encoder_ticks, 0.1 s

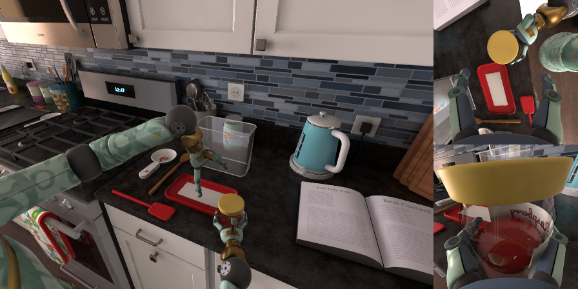R joints 4 14 -8 104 62 -22 44, 468 -113 986, 89 45 -2, 45 -89 -1, 61, tips 0 -34 96, 0 38 96. L joints 81 9 -61 85 -108 93 -131, 439 -77 1117, 17 -34 -93, -92 28 -27, 83, tips 0 50 96, 0 -49 97. Torso joints 454. Camera 64 -265 1465, 78 37 -51, 43 -90 0
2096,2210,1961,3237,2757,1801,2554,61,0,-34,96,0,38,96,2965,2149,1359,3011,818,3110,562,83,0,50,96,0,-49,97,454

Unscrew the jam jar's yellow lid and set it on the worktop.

2088,2243,1928,3221,2828,1841,2505,46,0,2,86,0,-19,69,3009,2038,1298,2820,829,3147,450,83,0,50,96,0,-49,97,454
